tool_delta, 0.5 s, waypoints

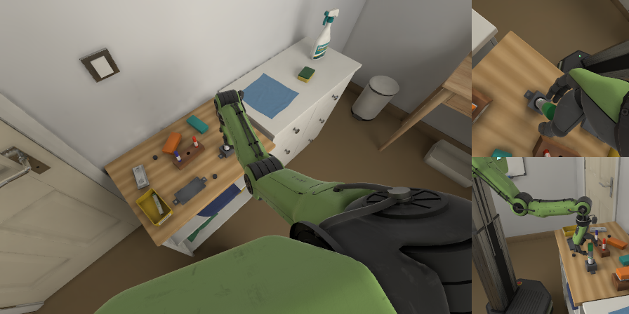R -40 690 496, -43 82 38, 56 57 -60, 48, tips 15 16 124, 24 78 125, 6 79 125, -10 42 58. Camera 814, 0 87 50, 100 0 0

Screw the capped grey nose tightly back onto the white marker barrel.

R502498501499434401511t501493500i499506500m500504500r500499508
